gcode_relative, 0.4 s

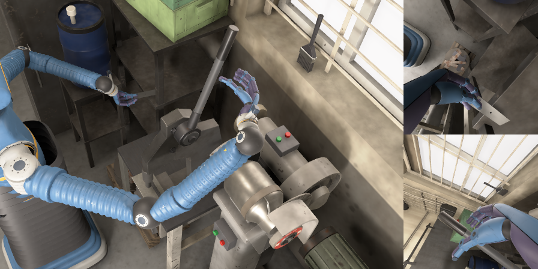R 709 -546 1725, -12 96 27, 95 20 -26, 68, tips 15 0 143, 23 83 142, 6 83 142, -10 84 137. L 714 262 820, 92 -17 -36, 35 -7 93, 0, tips 15 -32 144, 24 -44 142, 6 -47 142, -10 -42 138. Camera 23 -1347 2801, 36 48 -80, 85 -52 6

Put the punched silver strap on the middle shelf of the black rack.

T1 G91 G1 X-0.6 Y-0.5 Z0.1 A0.0 B0.0 C0.0 S69.0
T2 G91 G1 X28.1 Y0.2 Z-11.2
T2 M100 (thumb) 2.2 0.3 -0.1
T2 M100 (index) -0.9 0.6 0.0
T2 M100 (middle) 0.2 1.6 -0.5
